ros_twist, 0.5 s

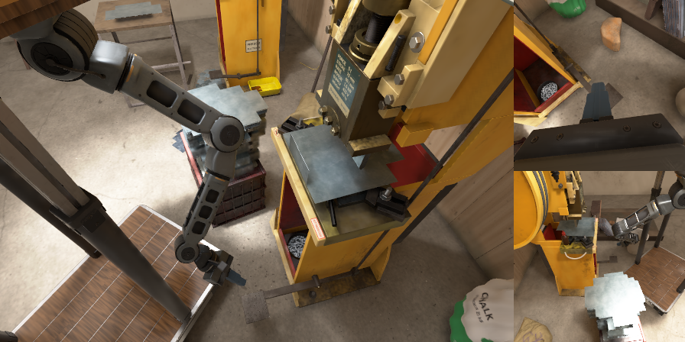R 241 -437 422, 15 -72 -68, -98 -19 -1, 0. Camera 30 -631 1373, 53 32 -79, 51 -86 -1

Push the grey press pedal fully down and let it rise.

twist: {linear: {x: 0.000, y: 0.000, z: -0.102}, angular: {x: 0.00, y: 0.00, z: 0.00}}
gripper: {position: 0.000}
